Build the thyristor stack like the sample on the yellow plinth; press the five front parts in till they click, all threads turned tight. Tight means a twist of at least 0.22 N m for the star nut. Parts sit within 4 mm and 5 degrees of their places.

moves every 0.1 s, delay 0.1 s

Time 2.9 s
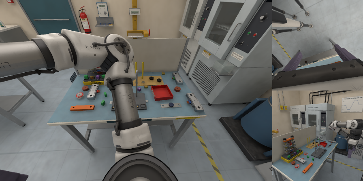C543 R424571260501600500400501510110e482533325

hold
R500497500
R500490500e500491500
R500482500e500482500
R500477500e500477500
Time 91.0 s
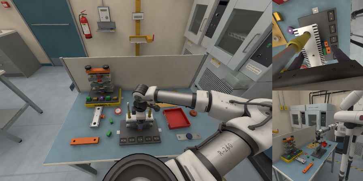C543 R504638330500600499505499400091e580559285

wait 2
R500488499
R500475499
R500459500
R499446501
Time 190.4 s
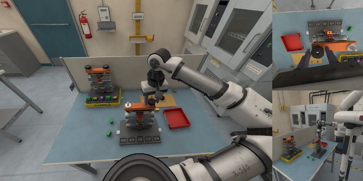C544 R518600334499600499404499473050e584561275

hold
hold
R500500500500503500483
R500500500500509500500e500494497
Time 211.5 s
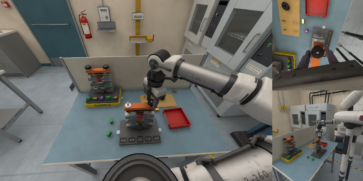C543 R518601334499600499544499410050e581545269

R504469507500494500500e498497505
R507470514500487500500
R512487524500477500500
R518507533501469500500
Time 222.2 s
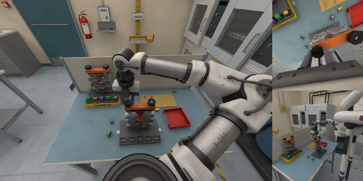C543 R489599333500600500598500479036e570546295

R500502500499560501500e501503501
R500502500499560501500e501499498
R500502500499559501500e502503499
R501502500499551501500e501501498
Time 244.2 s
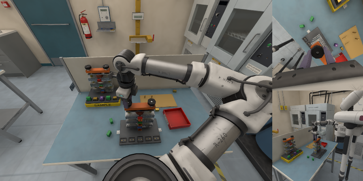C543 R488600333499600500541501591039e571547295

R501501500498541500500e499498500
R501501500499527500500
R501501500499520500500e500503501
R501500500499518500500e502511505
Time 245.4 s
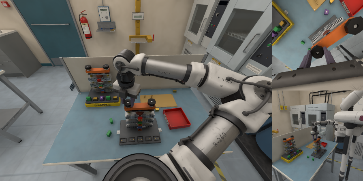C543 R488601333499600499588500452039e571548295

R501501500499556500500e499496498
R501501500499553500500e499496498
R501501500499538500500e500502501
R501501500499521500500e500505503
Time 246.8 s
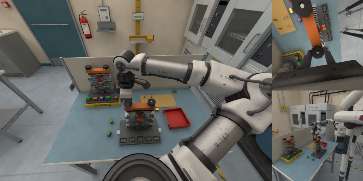C543 R488601333499600499501499400039e570544293

hold
R501500500500497500511
R501500500499491500500
R501500500500474500500
R500500500500455500500
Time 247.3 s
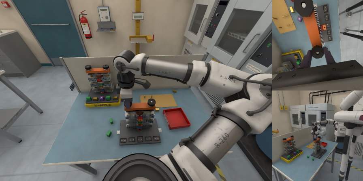C543 R488601333499600499506499400039e570545294

R500500500500446500500e502527514
R500500500501444500500
R500500500501444500500
R500500500501444500500e500509504
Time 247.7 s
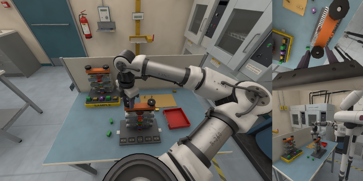C543 R488601333499600499571500430050e571555299

R500500500500444500500e500504502
R500500500500444500500e500499500
R500500500500444500500e501496498
R500500500501445500500e500498499
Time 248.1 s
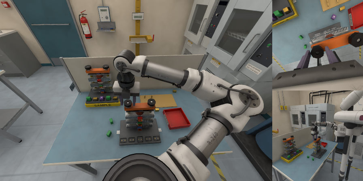C543 R488601333499600498600501505050e571558300

R500500500501445500500e500500500
R500500500500444500500e501503501
R500500500500444500500e501501500
R500500500500444501500e500502500
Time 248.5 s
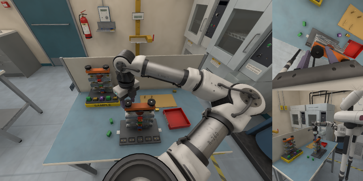C543 R489601333500600499565501576050e571558300

R500500500500444501500e500496498
R500500500501444500500e500500500
R500500500501444500500e501499499
R500501500500444500500e500505502
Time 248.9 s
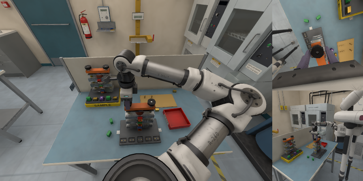C543 R489601333500600499488501599050e571558300

R500500500500444500500e500499500
R500500500500444501500e499499500
R500500500500445500500e500496499
R500500500501445500500e500502501
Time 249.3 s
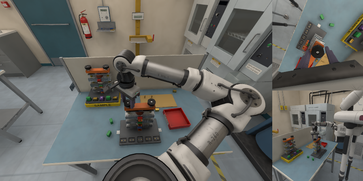C543 R489601333499600498419500559050e571558300

R500500500501444500500e500501500
R500500500500444501500e500504501
R500500500500444500500e500500500
R500500500501445500500e499506503
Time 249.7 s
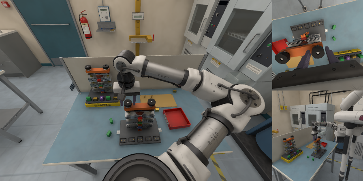C543 R489601333499600499402499481050e571559300

R500500500501453500500
R500500500500464500500
R500500500500480500500
R500500500500493500500
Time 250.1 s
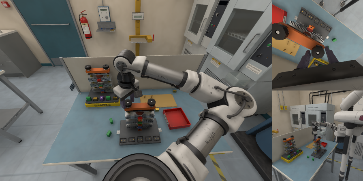C543 R488601333499600499436499423050e571563302

hold
hold
R500500500500503500483
R500500500500508500500
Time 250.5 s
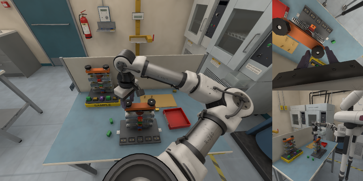C543 R489601333499600499441499419050e571564302

R500500500500525500500
R500500500499543500500
R500500500499552500500e501475489
R500500500500554500500
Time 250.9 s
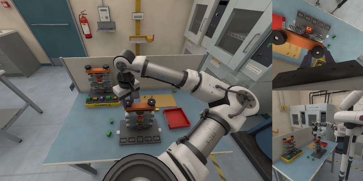C543 R488601333499600499417499444037e571560301

R500500500499554500500
R501501500499554500500
R501500501499554499500e498487495
R501500501499552499500e499492497
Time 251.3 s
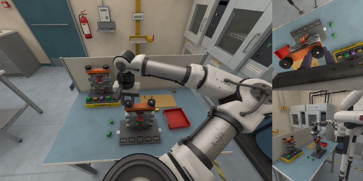C543 R488601333499600499402499520037e571549296

R501500501500539500500e500499499
R501500500500526500500e501506502
R501500500500519499500
R501500500500518499500
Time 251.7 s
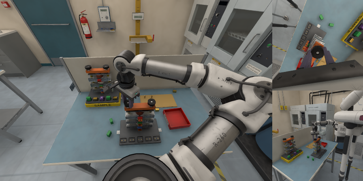C543 R488601333499600499430500571037e571549296

R501500500500518500500
R501500500499520500500e499497499
R501500500499532499500e500502502
R501500500499546499500e501506503
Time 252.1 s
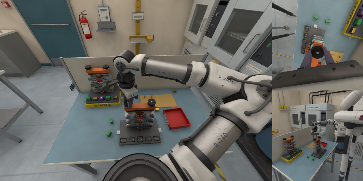C543 R488601333499600499452501588037e571547295

R501500500499553499500e500501501
R501500500499551499500e500504503
R501500500499539500500e500503502
R501500500499526500500
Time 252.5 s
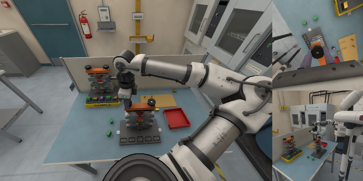C543 R488601333499600499521501598037e571548295

R501500500499520500500
R501500500499518500500
R501500500499518500500e500502501
R501500500499519500500e501510505
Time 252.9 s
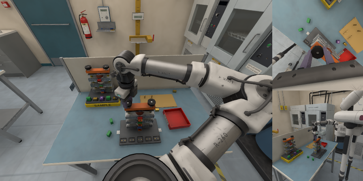C543 R488601333499600499552501585037e570546294

R501500500499523500500
R501500500499528500500e499501501
R501500500499529500500e501507503
R501500499499526500500
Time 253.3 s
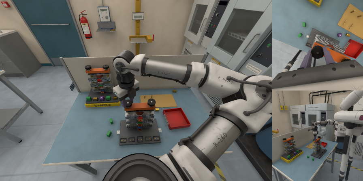C543 R488601333499600499578501563037e571547295

R501500499499525500500
R501500499499525500500e500499499
R501500499499524500500e501508504
R501500499499524500500
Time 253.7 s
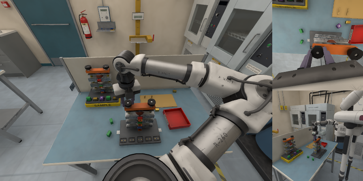C543 R488601333500600500596501529037e571547295

R501500499499525500500
R501500499499524500500e500499499
R501500499499518500500e502509503
R501500499499511500500
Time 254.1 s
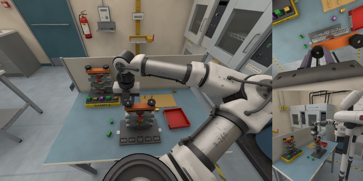C543 R489601333500600500600500494037e571547295

R501500499499508500500e500504502
R501500499499508500500
R501500499499508500500
R501500499499509500500
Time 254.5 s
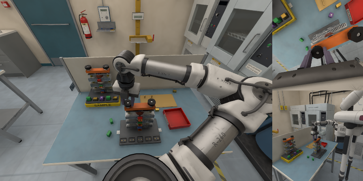C543 R488601333500600499598500479037e571549296

R501500499499514500500
R500500499499521500500e500500500
R500500499499524500500e502507503
R500500499499524500500
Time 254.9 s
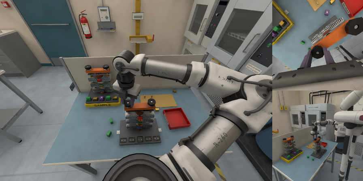C543 R488601333500600499591500458037e571547295

R500500499499524500500
R500500500499525500500e501499499
R500500500499525500500e502509504
R500500500499523500500
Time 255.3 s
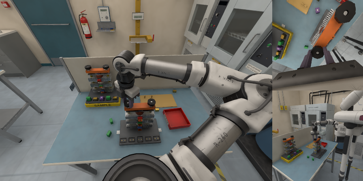C543 R489601333500600499570500429037e570546295

R500500500499518500500
R500500500500497500500
R500500500500491500500
hold
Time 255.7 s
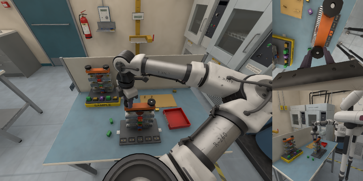C543 R489601333500600499555499417037e571547295

hold
hold
R500500500500505500500
R500500500500511500500
R500500500500512500500
